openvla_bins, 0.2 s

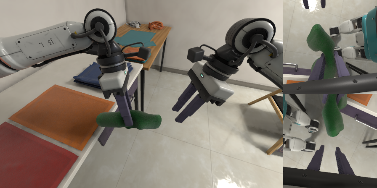R 126 67 388, -34 71 61, 0 -65 76, 37. L -40 78 370, 17 86 48, 0 49 -87, 28. Base. Head 0 46. Camera 1284, 0 -70 -72

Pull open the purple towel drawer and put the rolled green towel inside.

128 128 128 128 128 128 73 128 128 128 128 128 128 55 141 128 145 128 128
